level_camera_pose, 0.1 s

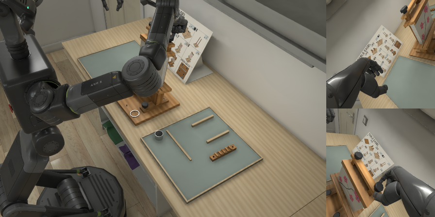R 29 655 1083, -10 99 4, 46 1 89, 19, tips 17 24 124, 15 71 126, 6 45 69, -10 42 62, -22 40 55. L -257 696 1434, 0 100 0, -100 0 -3, 37, tips 15 -21 124, 21 -73 125, 4 -73 125, -12 -73 122, -27 -75 109. Base. Camera 1887, 0 70 71, 100 0 0
R507664521490599504546501589019t500500500i500500500m500500500r500500500l500500500 L436674608500600500400500497037t500500500i500500500m500500500r500500500l500500500 B500500500

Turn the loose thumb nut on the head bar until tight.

R507664521490599504546501589020t488501500i511499499m500500499l500500499 Li500501500
